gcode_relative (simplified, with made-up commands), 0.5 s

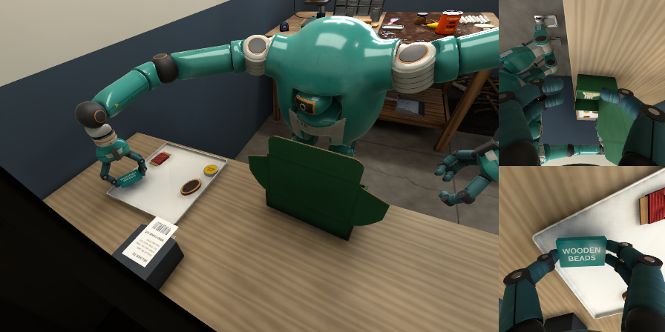R 580 -492 47, 0 1 -100, -93 37 0, 64, tips 0 -41 145, 12 41 146, -12 40 146. L 363 347 143, -1 -50 -86, 100 -1 0, 49, tips 0 34 130, 12 -32 130, -12 -32 130. Base. Camera 871 165 576, -63 -39 -67, -46 88 -8

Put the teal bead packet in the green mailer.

T1 G91 G1 X-54.3 Y92.3 Z28.8 A0.0 B0.2 C4.7 S49.7
T2 G91 G1 X0.0 Y0.0 Z0.0 A0.0 B0.0 C0.0 S48.7
